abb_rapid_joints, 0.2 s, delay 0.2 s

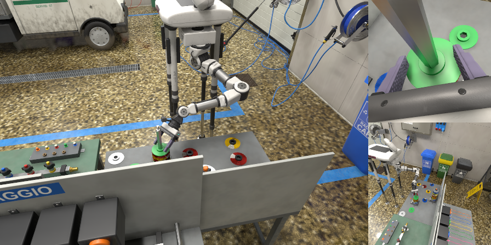R joints -32 80 101 117 -41 -43 134, 715 -342 183, 44 -66 -61, -83 -55 0, 72. Torso joints 668. Base. Camera 1588 -380 1079, -75 15 -65, 21 98 -2
MoveAbsJ [-32.3,79.9,100.7,116.6,-41.1,-42.7,133.8], vmax, fine, tool0;
g_MoveTo 72.5;
Set_torso [667.8];
Set_base [0.0,0.0,0.0];

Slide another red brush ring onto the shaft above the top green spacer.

MoveAbsJ [-39.1,78.7,100.7,125.0,-36.0,-49.2,128.1], vmax, fine, tool0;
Set_base [0.0,0.1,0.0];
